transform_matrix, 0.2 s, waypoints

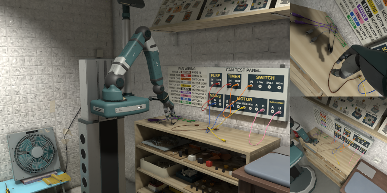R 59 438 70, 13 0 -99, -17 99 -2, 13, tips 15 27 124, 15 67 125, 7 44 74. Base. Camera 1300 -798 457, -77 63 -14, 64 77 -1
matrix: -0.977 -0.165 0.135 0.059 -0.166 0.986 0.002 0.438 -0.133 -0.021 -0.991 0.070; gripper: 0.013; thumb: 0.015 0.027 0.124; index: 0.015 0.067 0.125; middle: 0.007 0.044 0.074
base: 0.000 0.000 0.000

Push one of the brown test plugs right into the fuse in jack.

matrix: -0.938 -0.268 0.221 0.072 -0.254 0.963 0.090 0.457 -0.237 0.028 -0.971 0.072; middle: 0.006 0.044 0.074
